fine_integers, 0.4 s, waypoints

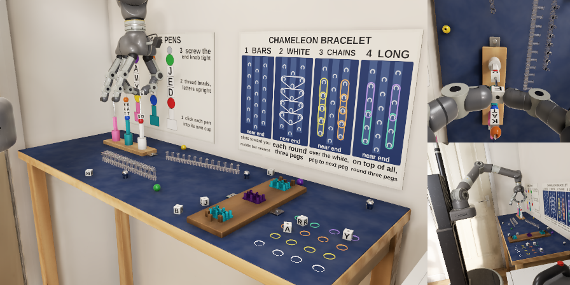R 628 124 178, -6 -10 -99, -99 14 5, 10, tips 0 -19 158, 30 100 174, 0 14 160, -30 100 174. Base. Camera -156 -706 336, 78 57 -26, 59 -81 0
62809,12421,17848,19854,-22843,548,990,0,-1906,15768,3034,9968,17406,0,1414,15973,-3034,9958,17371,0,0,0

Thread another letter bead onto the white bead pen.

62876,12929,17753,20058,-22802,441,0,0,-1571,15612,3034,10060,17362,0,975,15722,-3034,9965,17364,-1,2,-1
